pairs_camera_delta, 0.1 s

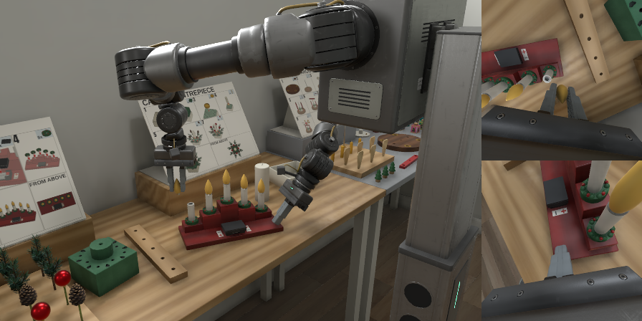R 111 182 1253, -57 82 9, -33 -33 88, 0. L -184 77 1193, 1 93 36, -100 -1 6, 21. Base. Camera 1432, -2 -93 -36

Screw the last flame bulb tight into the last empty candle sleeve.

R: position x=+0 y=+4 z=+2 rotation rx=+0.2 ry=+0.1 rz=-0.4 grip=+1 | L: position x=+23 y=-12 z=-2 rotation rx=-0.4 ry=-23.6 rz=-9.6 grip=-21 | base forward=+0 left=+0 turn_left=+0.0
